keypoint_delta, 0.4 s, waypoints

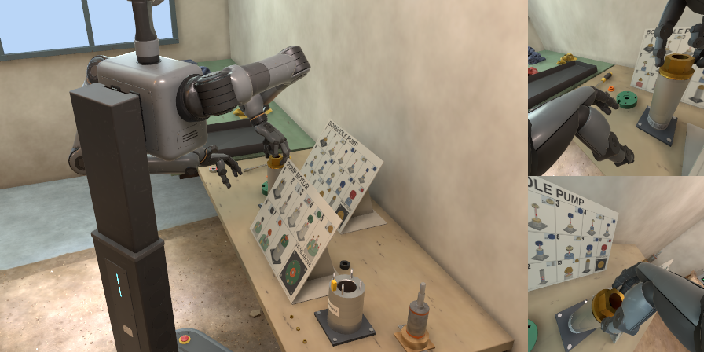R 26 846 1699, 0 100 -1, 77 0 -64, 57, tips 17 10 124, 27 84 125, 6 84 125, -13 40 66. L -135 934 1706, 50 85 -16, -31 0 -95, 79, tips 17 1 123, 28 -94 125, 6 -94 125, -13 -40 67. Base. Camera 1857, -1 48 88, 100 2 0

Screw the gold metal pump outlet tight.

R499501501505499495495499506t500505500i500494500m500494500r500501499 L500500500501500505498500496t500501500i500500500m500500500r500500500 B500500500
